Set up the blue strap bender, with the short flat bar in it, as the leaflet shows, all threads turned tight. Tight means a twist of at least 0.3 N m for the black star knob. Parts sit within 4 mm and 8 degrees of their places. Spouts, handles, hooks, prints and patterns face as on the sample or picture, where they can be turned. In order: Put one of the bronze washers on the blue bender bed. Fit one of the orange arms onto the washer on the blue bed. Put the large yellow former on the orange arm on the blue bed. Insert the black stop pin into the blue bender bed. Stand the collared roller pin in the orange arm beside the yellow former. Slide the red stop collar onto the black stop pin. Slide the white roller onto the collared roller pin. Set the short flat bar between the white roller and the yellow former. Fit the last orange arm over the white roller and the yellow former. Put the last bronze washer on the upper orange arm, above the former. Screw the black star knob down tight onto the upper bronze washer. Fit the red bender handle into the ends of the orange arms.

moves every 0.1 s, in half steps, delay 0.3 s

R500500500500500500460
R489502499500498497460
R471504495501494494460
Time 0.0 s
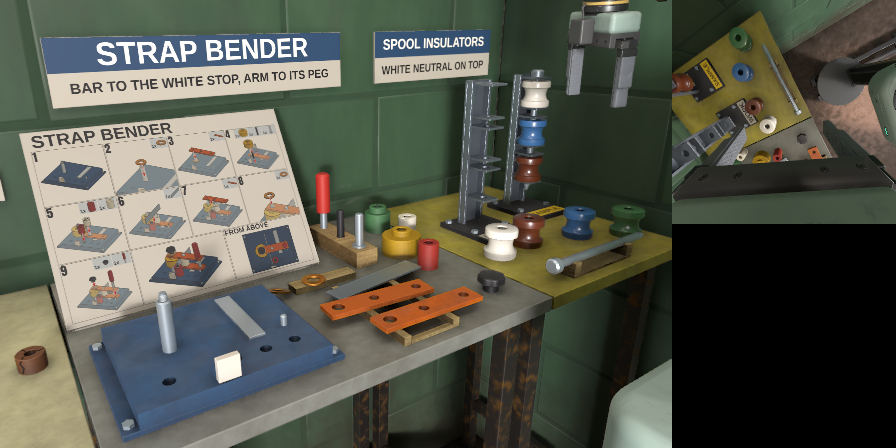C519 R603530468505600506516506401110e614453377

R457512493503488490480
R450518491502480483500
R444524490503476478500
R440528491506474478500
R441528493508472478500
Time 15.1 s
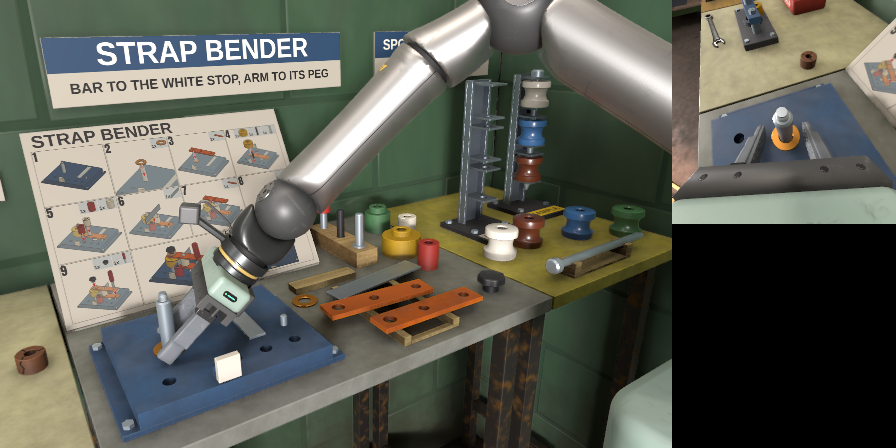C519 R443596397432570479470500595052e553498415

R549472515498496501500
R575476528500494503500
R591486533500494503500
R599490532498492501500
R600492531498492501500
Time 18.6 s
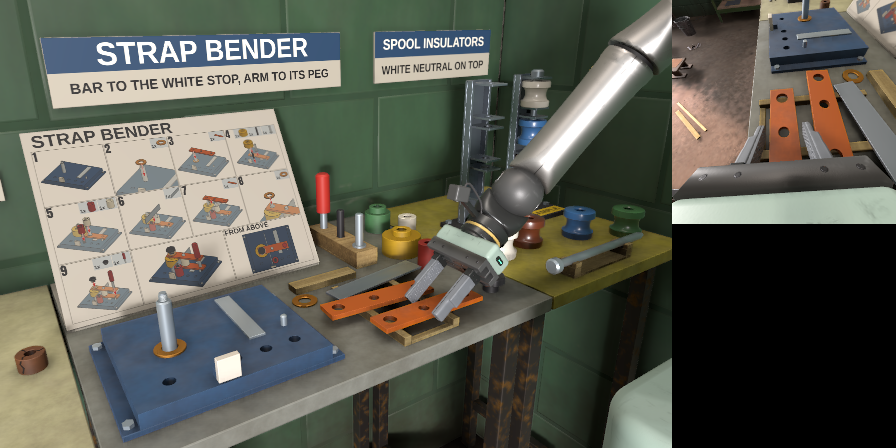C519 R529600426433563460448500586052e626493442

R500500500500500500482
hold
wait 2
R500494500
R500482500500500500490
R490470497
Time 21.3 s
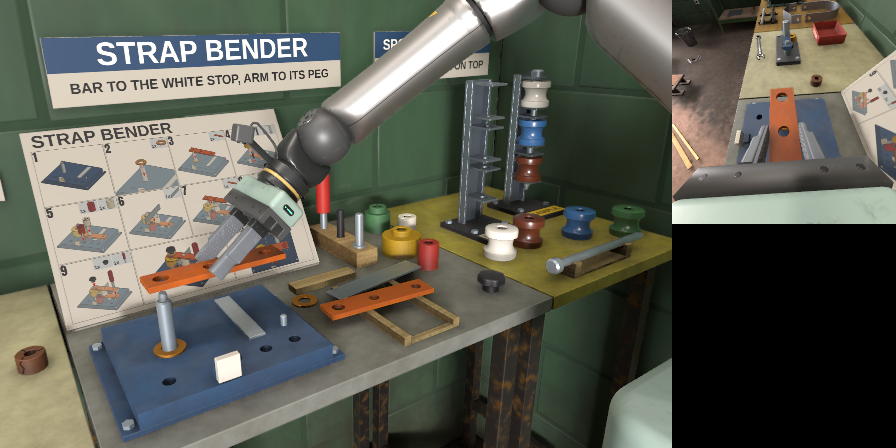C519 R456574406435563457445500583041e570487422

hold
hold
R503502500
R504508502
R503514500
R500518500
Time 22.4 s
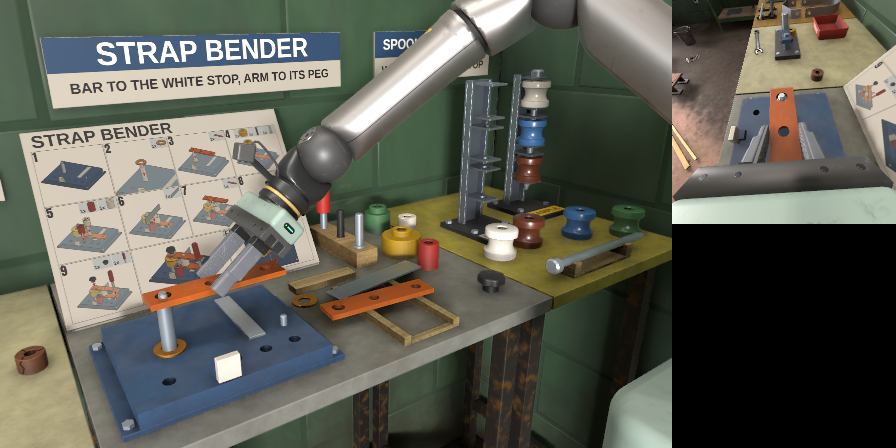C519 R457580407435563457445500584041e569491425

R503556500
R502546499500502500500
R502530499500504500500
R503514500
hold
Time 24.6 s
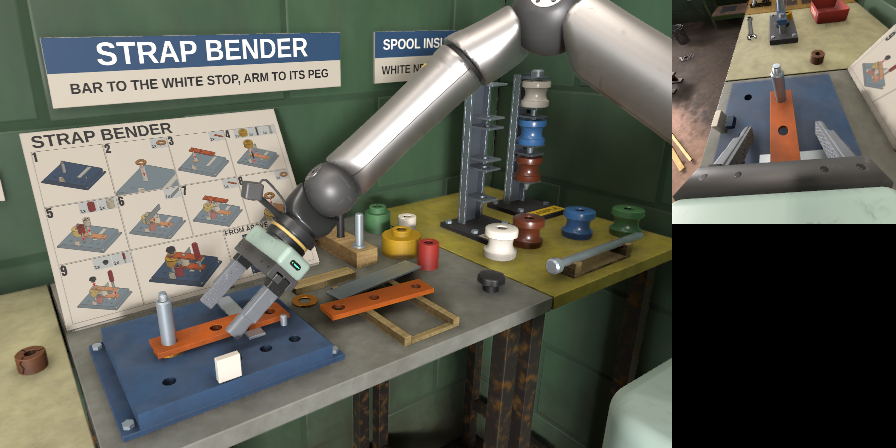C519 R459591409434564460448500586088e568499431

R566472578503516495500
R567478579502516493500
R567482579502516493500
R567484579502516493500
R567488579502514493500
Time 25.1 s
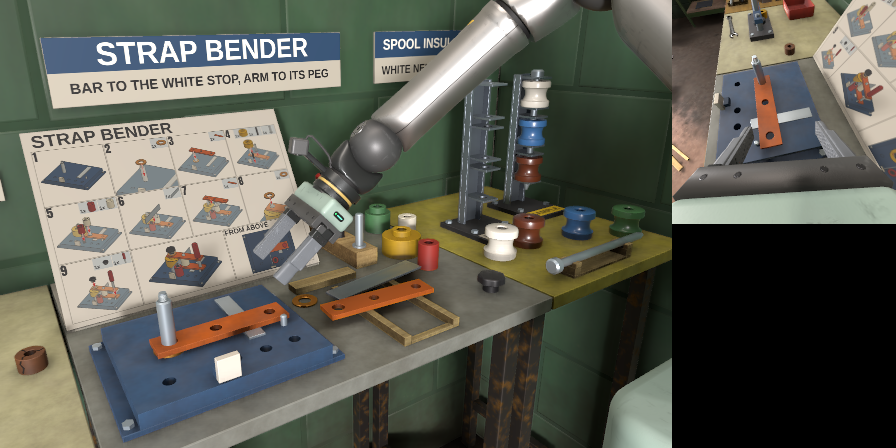C519 R475581427432568471460500592088e583486429

R567490579502514493500
R568490581502516493500
R568492581502516493500
R568496581502516493500e528492501
R568500581499516493500e526498505
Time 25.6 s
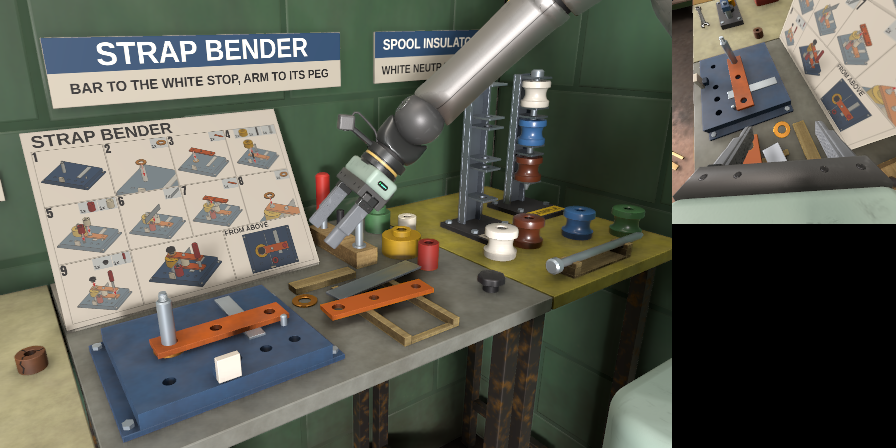C519 R494577450433573482474500597088e593478426

R568502581499516493500e522500506
R568506581502516493500
R568512581502516493500
R567520579499516493500
R563528575499516493500
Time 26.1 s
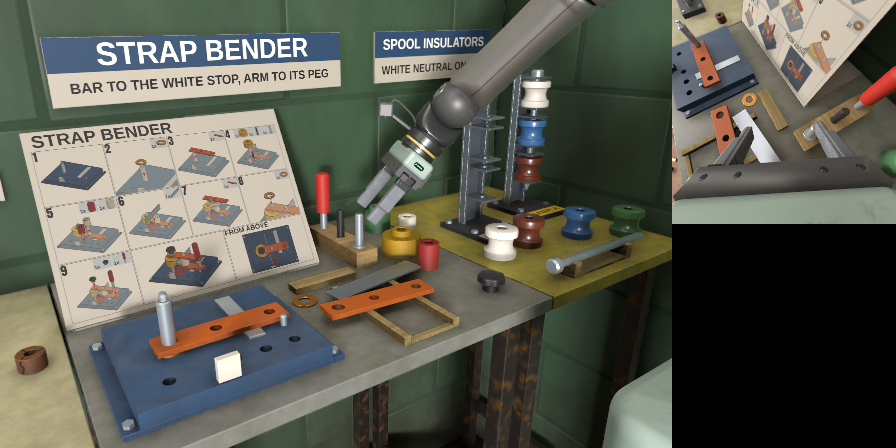C519 R513576472436577493489500599088e601476426

R551536559501514494500
R536540540502510496500
R520534522
R507522509500502500500
R501512502
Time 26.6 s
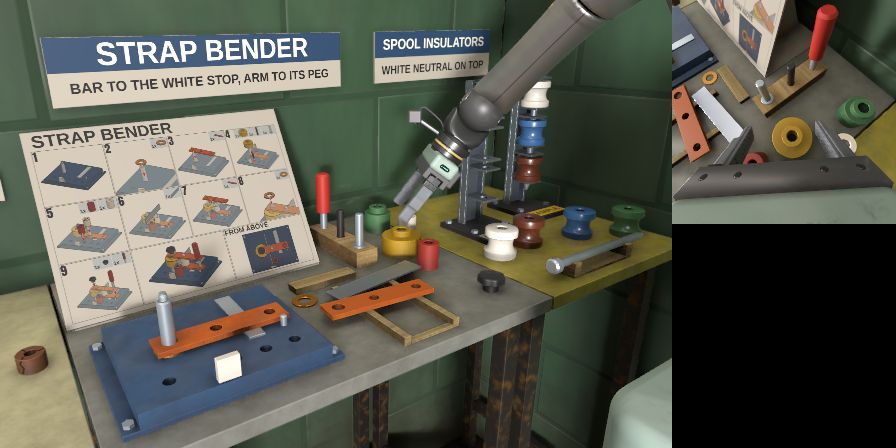C519 R529584491440580502503500600088e604480431

hold
R499502498
hold
hold
hold
R486512501
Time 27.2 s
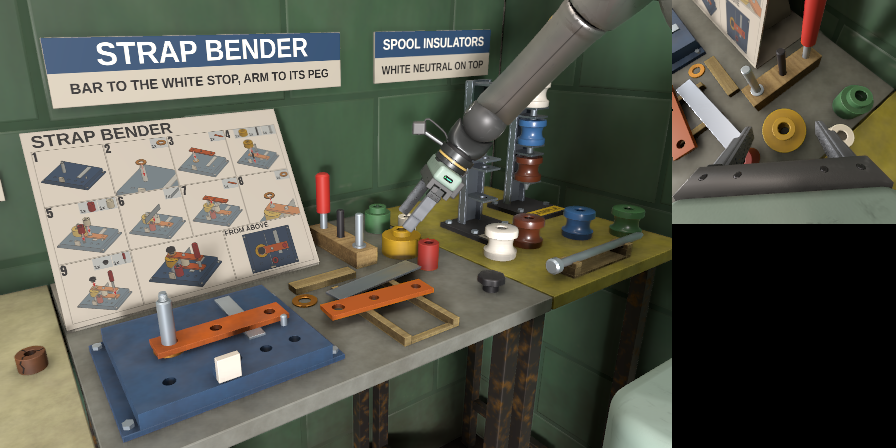C519 R531588493441581503505500600088e605483434

R473528501
R473546501
R483552501e478530520
R493544501e481524515
R497532500e494518512
R500516500502500499500e501510507
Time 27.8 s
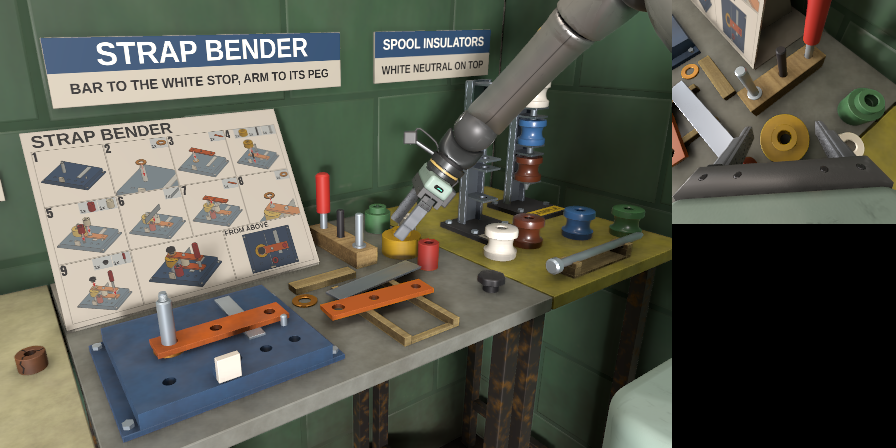C519 R526594493441581503505500600088e602487437

hold
hold
hold
R500500500500500500460
R500500500500500500460
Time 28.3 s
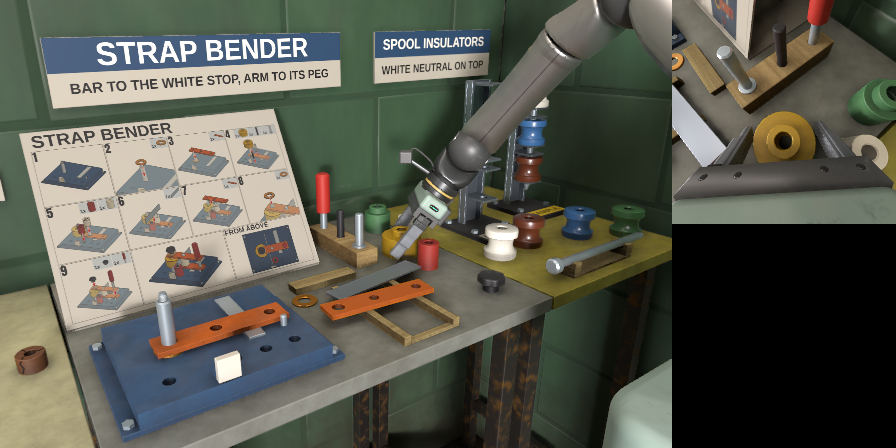C519 R525601493441581503505499600088e600491440

R500500500500500500460
R500500500500500500490
R500498500500500500490
R500490500500500500490
R500476500
R499448498
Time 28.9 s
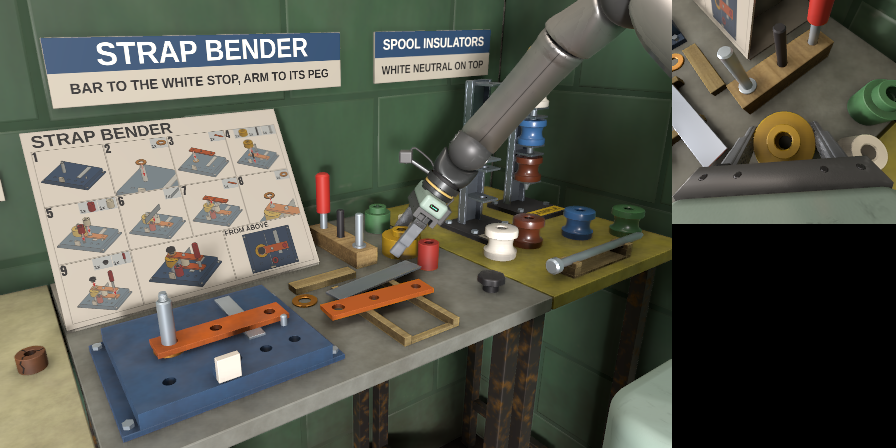C519 R525601493441581503505499600075e600491440

R496426495500498500500
R489402486500496500500
R480394475500494500500
R465398459500494500500
R454414447500494500500
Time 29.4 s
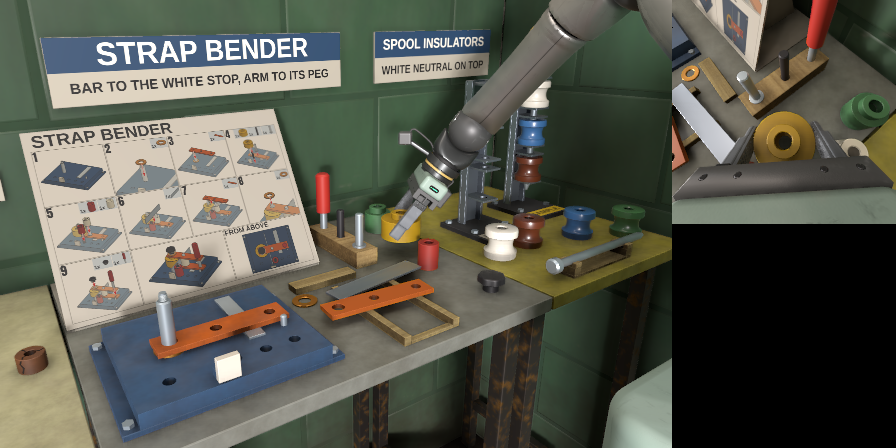C519 R525590492441581502504500600075e599486435

R442432436500494500500
R433446428500494500500
R430460423500494500500e482478464
R428470421501494502500e481484469
R430480420500494503500
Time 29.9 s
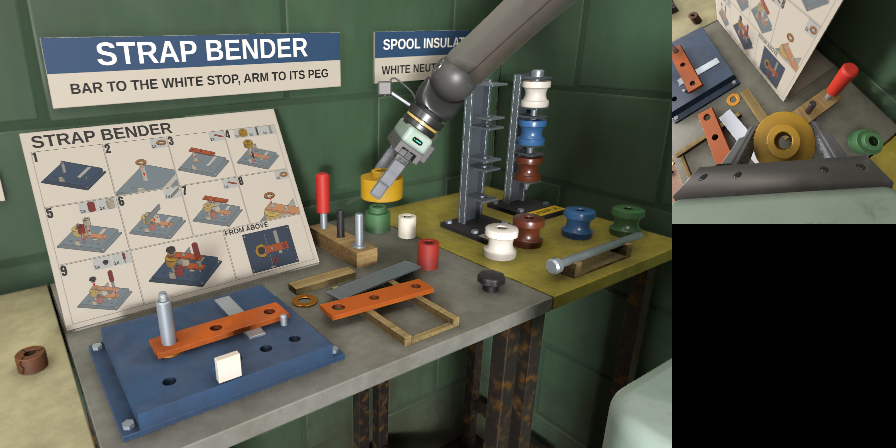C519 R513568479442581499498500600075e595473420

R428484417500494500500
R428490417500494500500
R427494420500494500500
R429500419500494500500
R428500417500496500500e453504466
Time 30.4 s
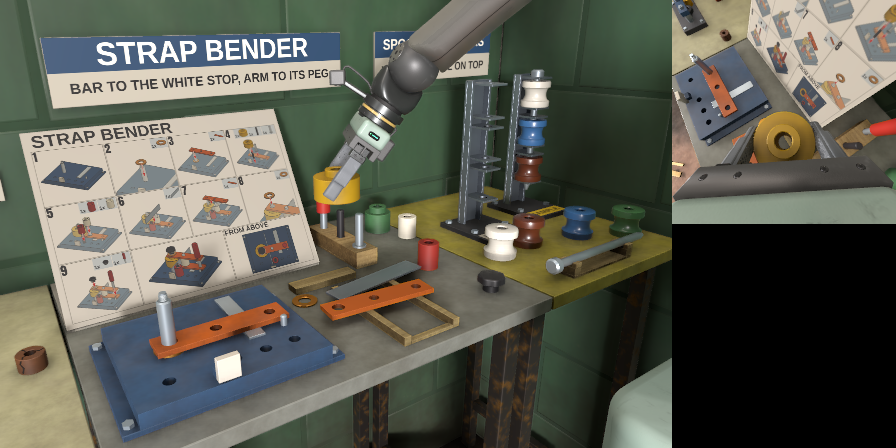C519 R492563456442581496493500600075e588469410

R428502417500494500500e451506467
R429504419500494500500e449510467
R430506420498496501500e448512462
R428504417500494503500e446516461
R429504419501494502500e446518456
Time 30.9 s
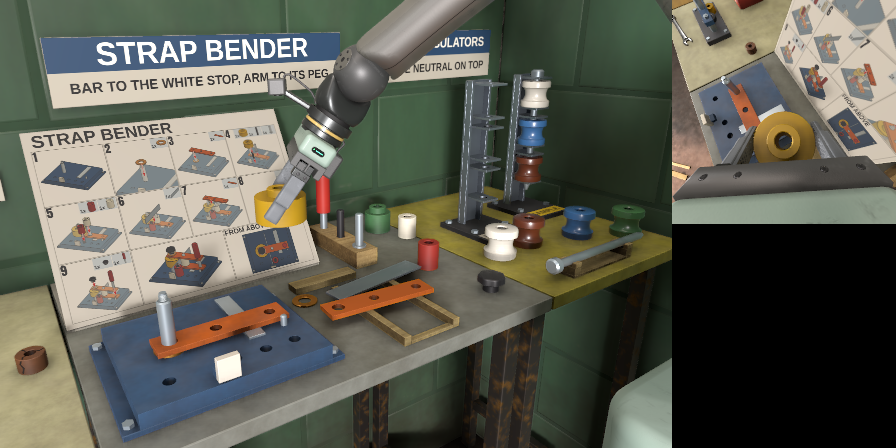C519 R472564434442581492487500599075e576470402

R430506420500494500500e446520456
R429506419500494500500e446524453
R432506423500496500500e447526452
R444510435500496500500
R457512452
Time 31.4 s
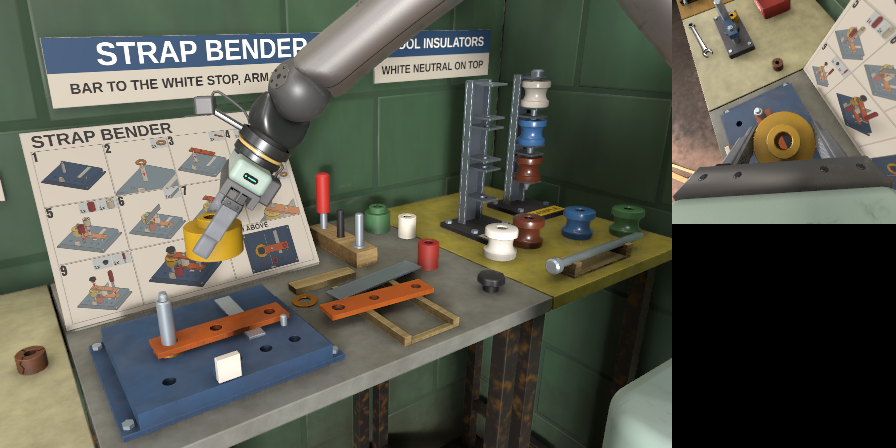C519 R452567411442581489482500598075e561474391

R479512476
R494508492
R502502499
hold
hold
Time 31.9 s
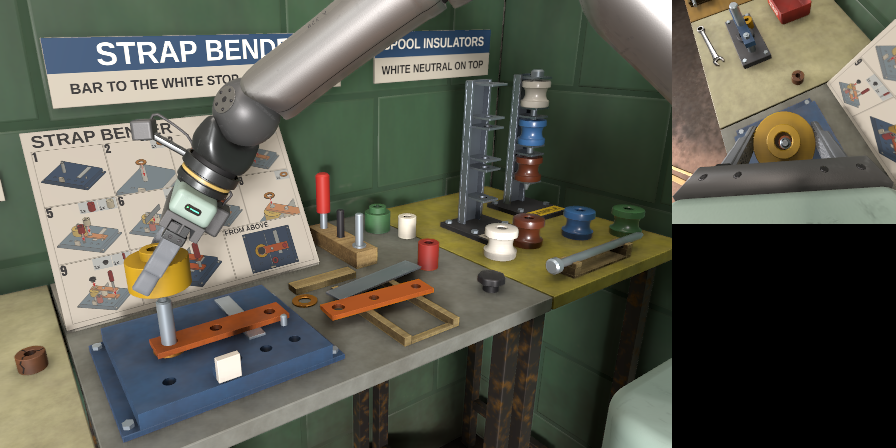C519 R440572398443581488479500598075e550481382

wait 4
R503494500
hold
hold
hold
R503498500501498502500
R503502500
R503508500
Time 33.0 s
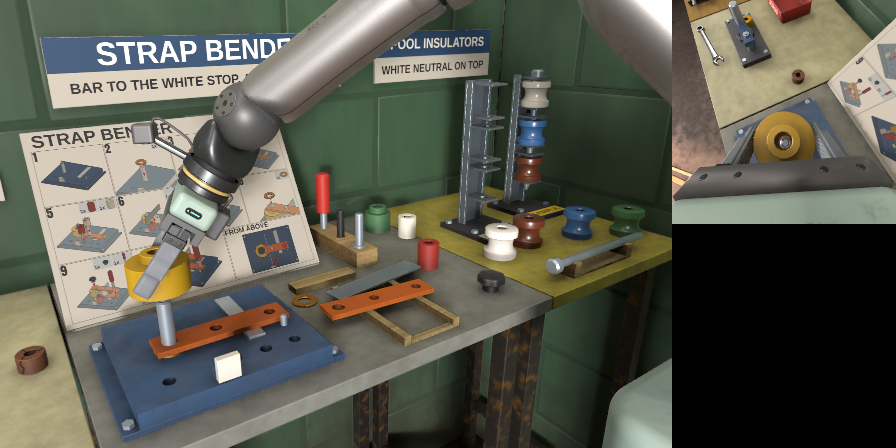C519 R440573398443581488479500598075e550482383

R503514500
R503516500
R503516500
R503522500
R503530500
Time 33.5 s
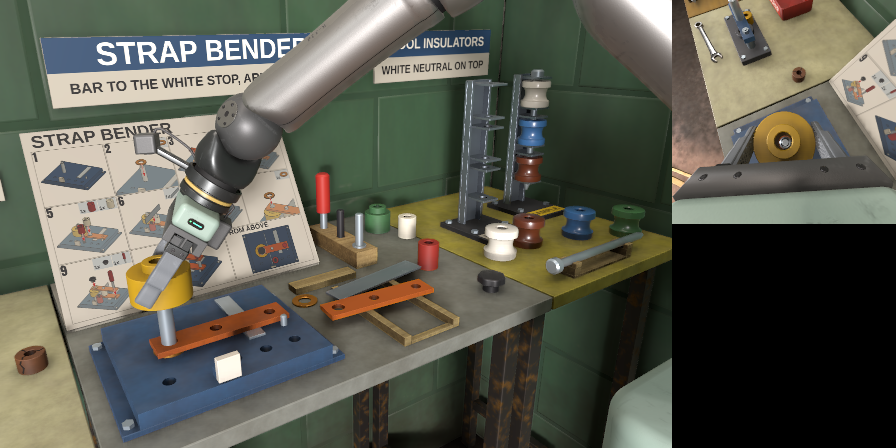C519 R440576398442581488479500598075e549482384

R503540500
R501546502
R503540500
R503524500
R503506500
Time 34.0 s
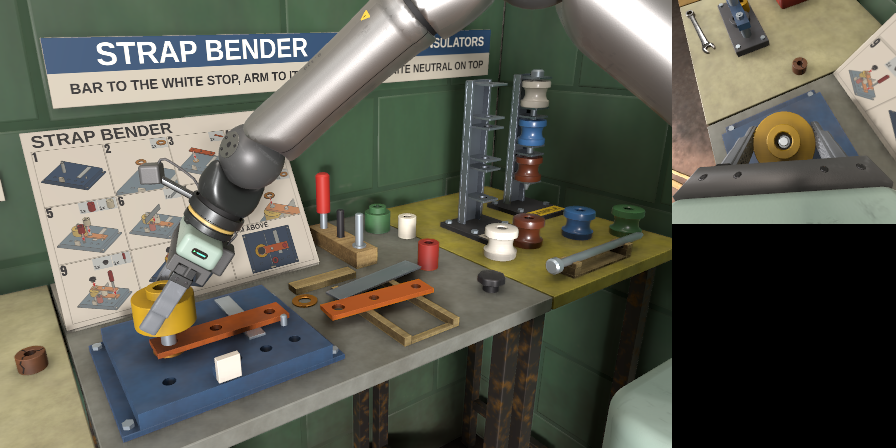C519 R440586398442581487479500598075e547486386

hold
hold
R500500500500500500512
hold
R503502498
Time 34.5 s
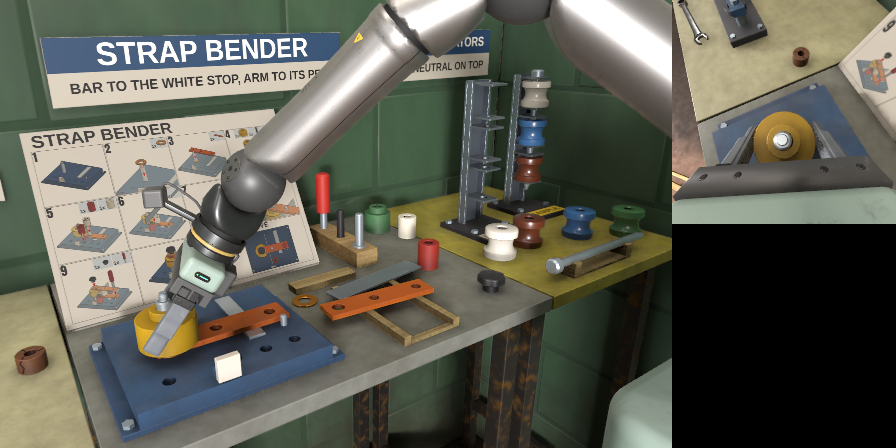C519 R440591398442581488479500598075e545490389

R502496499
R503486500
R511464504498502501500
R522442508500504503500
R534424517501506504500
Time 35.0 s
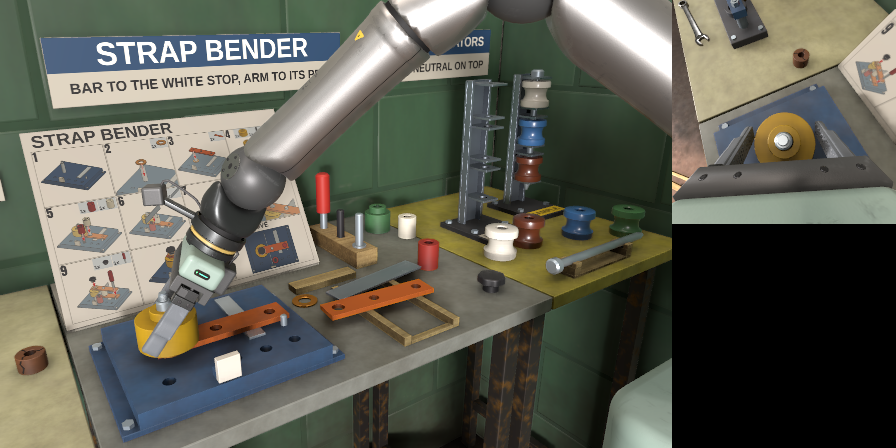C519 R440590398442581488479500598087e545489388

R541416529499506506500
R549420543498508507500
R553430555498508507500
R556444565499508506500
R558460577499508506500
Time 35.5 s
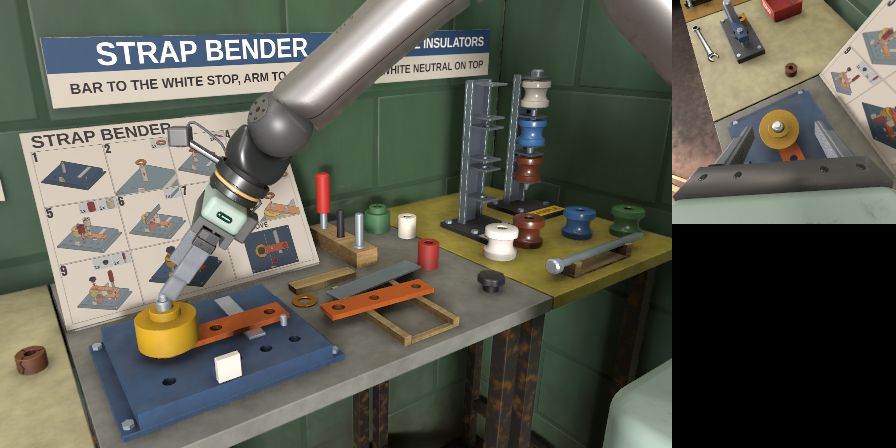C519 R448572403438578490483499599087e555478387

R558474584498508507500
R556486588498508507500e549490546
R555496589499508506500
R553504593501508507500
R551510592501508507500
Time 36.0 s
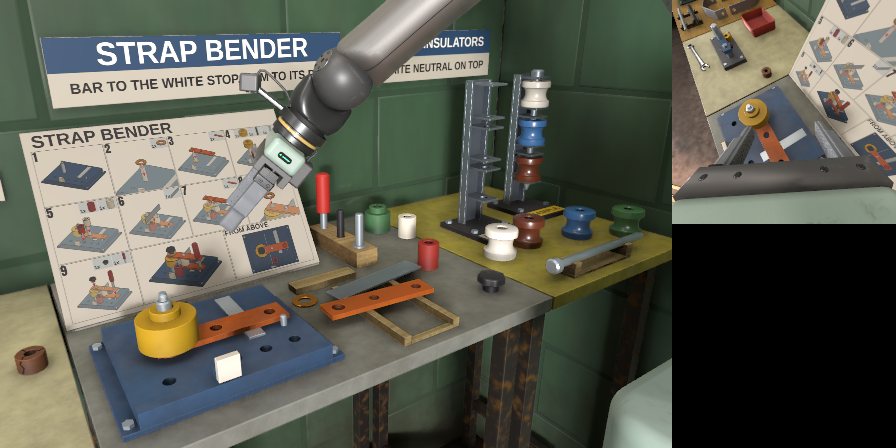C519 R464560423433574494491500600087e571468393

R550514593501508507500
R549516591501508507500
R550520593499508506500
R549522591499508506500
R548522594501508507500
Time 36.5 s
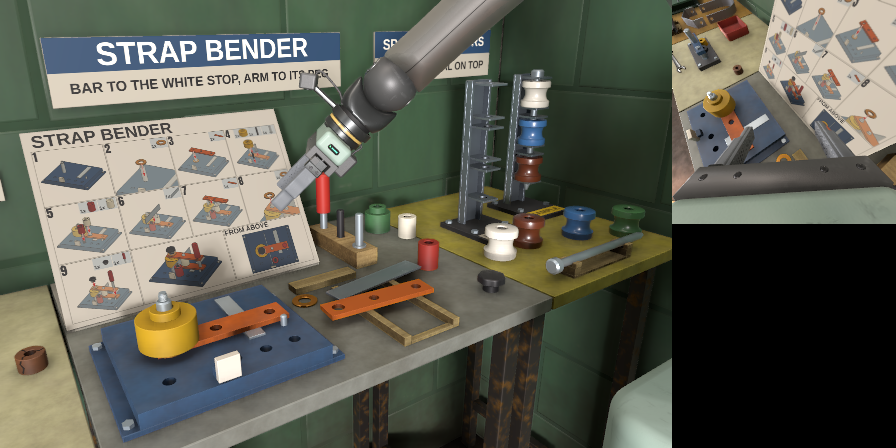C519 R478562448428569500499500600087e581469406

R548522594501508507500
R547522593501510507500
R547522593501510507500
R547522590501508507500
R543522578502506506500
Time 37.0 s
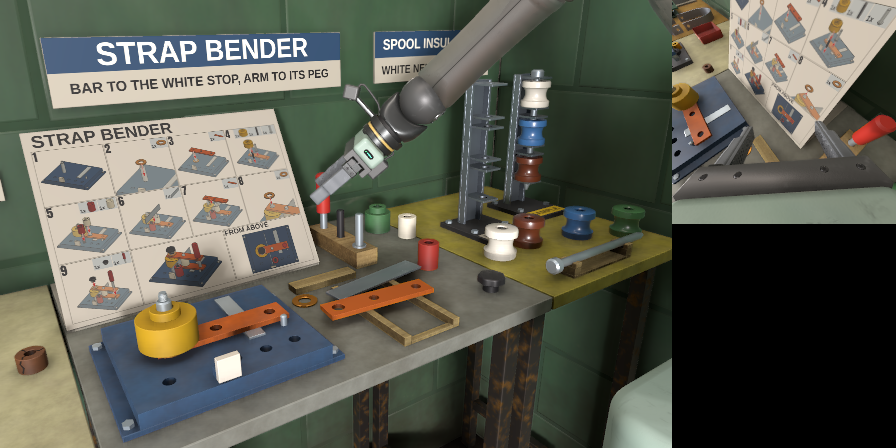C519 R491568474424565505507500600087e588475420

R534522560501506504500e521528537
R520520535
R508518517
R500512503
hold
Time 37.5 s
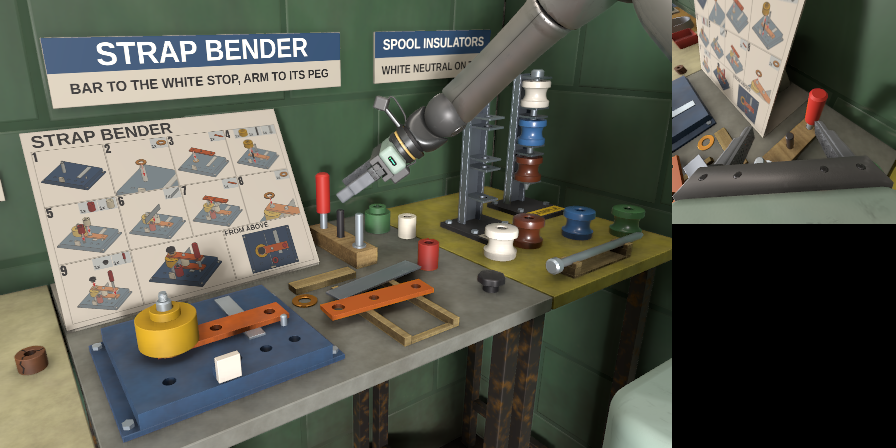C519 R502574495421560511513500599087e594483432

hold
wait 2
R500502500
R499502498
hold
hold
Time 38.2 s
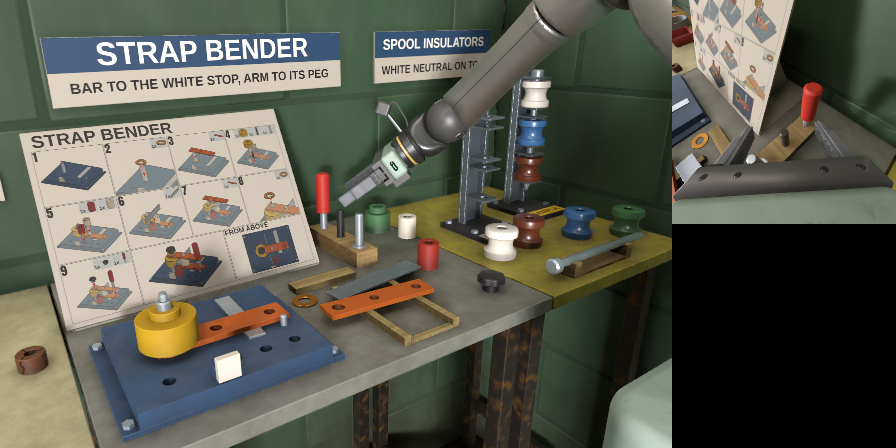C519 R502576496421560511513500599087e594485434

hold
R488512501500500500460
R477526503500500500460
R475542504500500500460
R482548504501500502482
R491540502
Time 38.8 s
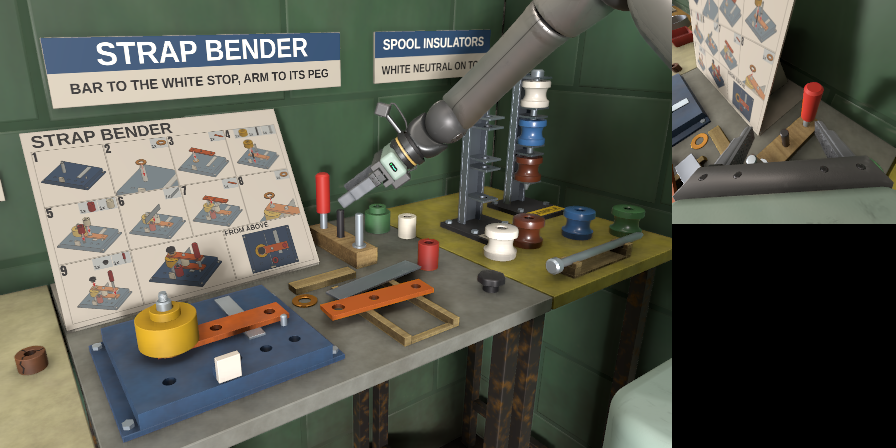C519 R501577496421560511514500599081e594486434

R498526501
R500512500
hold
R500500500
hold
